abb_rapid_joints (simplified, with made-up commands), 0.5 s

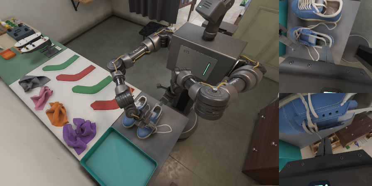R joints 79 20 -86 85 -63 22 68, 505 -5 108, -28 60 -75, -95 -8 29, 1. L joints 106 -8 -104 129 -70 -19 138, 360 -49 140, 27 -24 -93, -96 -8 -26, 0. Torso joints 719. Base. Camera 767 147 920, -41 -39 -83, -65 76 -4
T_ROB_R: MoveAbsJ [79.5,20.0,-85.9,84.6,-63.0,22.1,68.4], v10, fine, tool0;
T_ROB_R: g_MoveTo 1.3;
T_ROB_L: MoveAbsJ [105.7,-8.1,-103.8,128.8,-69.5,-18.6,138.2], v10, fine, tool0;
T_ROB_L: g_MoveTo 0.0;
Set_torso [719.4];
Set_base [0.0,0.0,0.0];

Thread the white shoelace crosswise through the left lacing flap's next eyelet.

T_ROB_R: MoveAbsJ [81.2,18.2,-87.8,83.8,-65.6,21.6,68.3], v20, fine, tool0;
T_ROB_R: g_MoveTo 0.0;
T_ROB_L: g_MoveTo 0.2;
